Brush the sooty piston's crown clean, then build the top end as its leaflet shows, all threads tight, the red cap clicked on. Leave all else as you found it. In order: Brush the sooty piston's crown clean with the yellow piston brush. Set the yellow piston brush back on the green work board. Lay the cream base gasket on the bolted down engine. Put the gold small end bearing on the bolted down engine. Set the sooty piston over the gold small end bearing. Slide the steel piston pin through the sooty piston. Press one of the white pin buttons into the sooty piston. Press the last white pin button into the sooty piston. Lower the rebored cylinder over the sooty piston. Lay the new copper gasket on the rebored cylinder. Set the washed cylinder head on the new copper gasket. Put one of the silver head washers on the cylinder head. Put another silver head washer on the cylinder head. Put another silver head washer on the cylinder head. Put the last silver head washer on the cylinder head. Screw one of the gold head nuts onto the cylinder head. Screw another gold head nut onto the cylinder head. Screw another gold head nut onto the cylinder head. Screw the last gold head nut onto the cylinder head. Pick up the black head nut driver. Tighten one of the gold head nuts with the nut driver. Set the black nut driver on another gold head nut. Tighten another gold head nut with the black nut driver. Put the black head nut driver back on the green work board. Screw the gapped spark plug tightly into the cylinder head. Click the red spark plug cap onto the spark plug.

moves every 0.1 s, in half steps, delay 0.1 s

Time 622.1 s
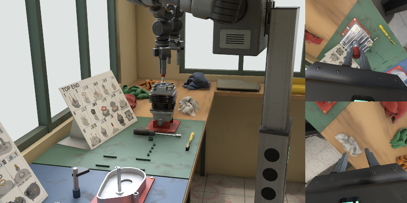C516 R529588746500600500420500560053e575489773 L512586672500600500529500404019e485490624

L502512500
L502512500
L502510500
L500508500
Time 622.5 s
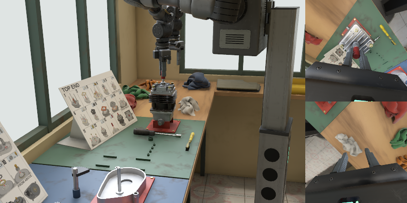C516 R529588746500600500420500560053e575489773 L512589672500600500529500404019e485492624

L500508500
L500508500
L500508500
L500508500
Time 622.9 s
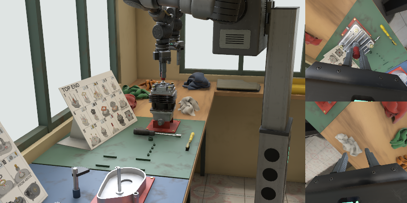C516 R529588746500600500420500560053e575489773 L512590672500600500529500404019e485493624

L500510500
L500512500
L500514500
hold
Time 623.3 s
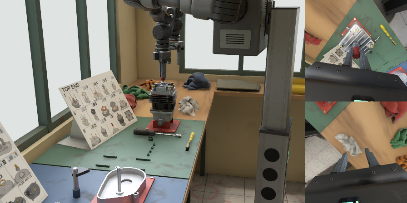C516 R529588746500600500420500560053e575489773 L512590672500600500529500404019e485493624

L502516500
hold
L500518502
hold
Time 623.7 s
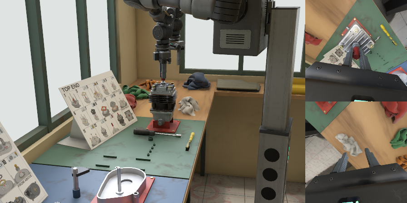C516 R529588746500600500420500560053e575489773 L512591672500600500529500404020e485494624

hold
L500508500
hold
hold
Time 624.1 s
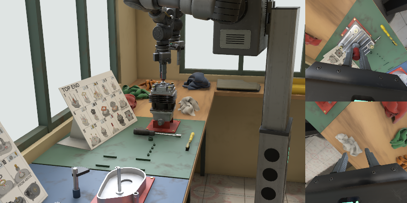C516 R529588746500600500420500560053e575489773 L512592672500600500528500404019e485494625

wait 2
L500506500
L500504500
L500502500
L500500500
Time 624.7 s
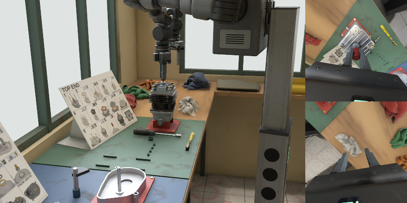C516 R529588746500600500420500560053e575489773 L512592672500600500529500404019e485494624

hold
L500498500
L500496500
hold
hold
L500500500
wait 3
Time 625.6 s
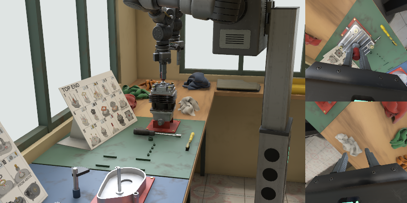C516 R529588746500600500420500560053e575489773 L512592672500600500529500404019e485494624

L500500500500500500513
hold
hold
hold
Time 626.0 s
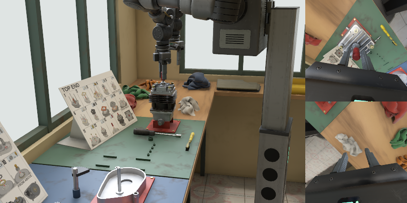C516 R529588746500600500420500560053e575489773 L512592672500600500529500404032e485494624

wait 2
L500488500
L500472500
L500450498
L497440490
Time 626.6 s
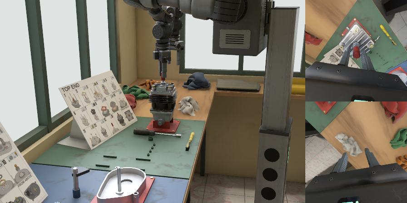C516 R529588746500600500420500560053e575489773 L512589672500600500529500404032e485493624

L487452460500494500500
L473476424500488500500
L460500395500482500500
L453510382500480500500
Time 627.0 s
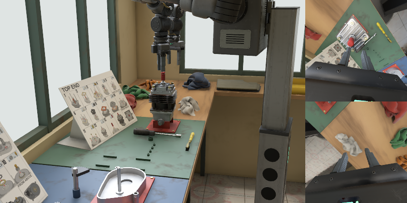C516 R529588746500600500420500560053e575489773 L508581660500600501535501406032e480486612

L454514378500478500500
L456514378498478500500
L456514380498478500500e468506377
L456514380498480500500e476506374
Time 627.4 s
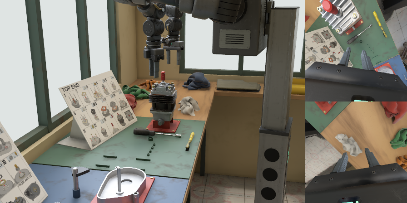C516 R529588746500600500420500560053e575489773 L499584638500600501548501412032e472488590

L456514380500480500500e485506369
L456514378500480500500
L456514378500478500500
L454514378498478500500
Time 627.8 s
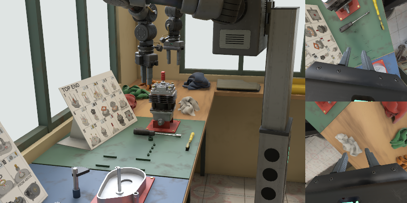C516 R529588746500600500420500560053e575489773 L491586615500600501559501419032e470490564

L456514380498478500500
L456514380498480500500e532512367
L456514380500480500500
L454514378500478502500
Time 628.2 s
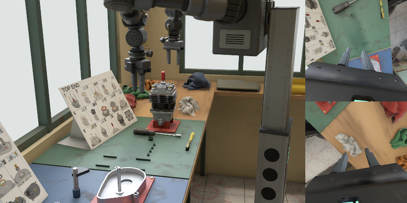C516 R529588746500600500420500560053e575489773 L483589595500600500568500427032e474493544

L456514380500478502500
L457514384498480500500
L462512397498482500500
L470510416498486500500e544510437
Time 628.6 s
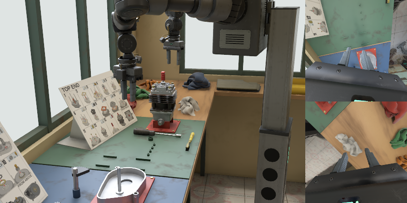C516 R529588746500600500420500560053e575489773 L475592573500600500578500437032e484496521

L479506441500490502500
L484502464500494502500
L492502481
L497500494500498500500
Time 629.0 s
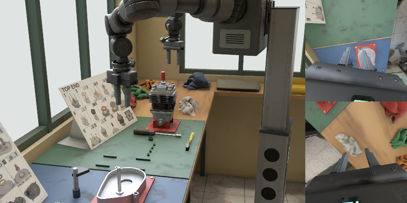C516 R529588746500600500420500560053e575489773 L471593562500600501581501442032e492498510

hold
hold
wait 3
L500500502
hold
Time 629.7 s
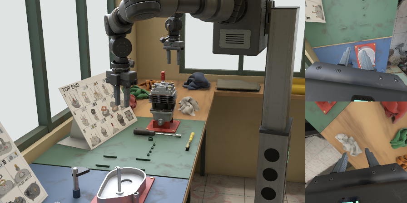C516 R529588746500600500420500560053e575489773 L471593562500600501582500442032e492499510

hold
hold
hold
hold
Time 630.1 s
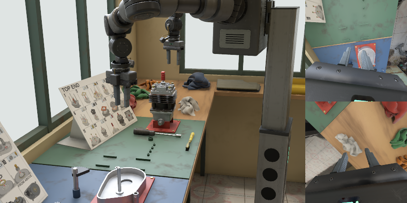C516 R529588746500600500420500560053e575488773 L471593562500600501582500442032e492499511

hold
hold
hold
hold
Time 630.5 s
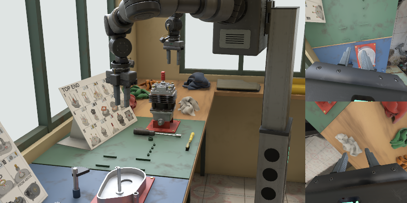C516 R529588746500600500420500560053e575489773 L471593562500600501582500442032e492499511

done
